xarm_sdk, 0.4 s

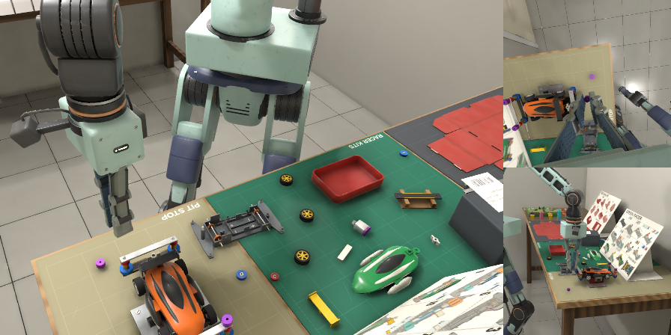R 562 -47 110, 1 0 -100, -61 -79 -1, 13. Base. Camera 951 201 576, -76 -12 -64, -21 97 6
arm.set_servo_cartesian([562.2, -47.1, 110.3, -179.7, -0.6, -37.6])
arm.set_gripper_position(78)
base.move(0.0, 0.0, 0.0)

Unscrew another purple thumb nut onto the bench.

arm.set_servo_cartesian([545.5, -57.2, 54.3, -179.9, -0.2, -45.0])
arm.set_gripper_position(0)
